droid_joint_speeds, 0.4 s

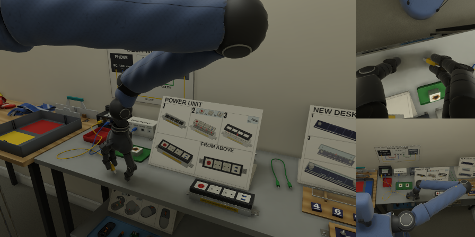R joints 90 66 -124 134 -53 -21 74, 457 -307 43, 5 17 -98, 26 95 18, 72, tips 0 -48 176, 15 46 178, -15 47 178. Torso joints 793. Base. Camera -197 -862 593, 84 39 -38, 42 -91 0

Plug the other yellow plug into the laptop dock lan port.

[0.07, -0.51, 0.06, 0.01, -0.40, -0.02, 0.67, 0.53, 0.000, 0.000, 0.000, 0.000, 0.000, 0.003, 0.000, 0.000, 0.000, 0.000, 0.000, 0.000, 0.000]
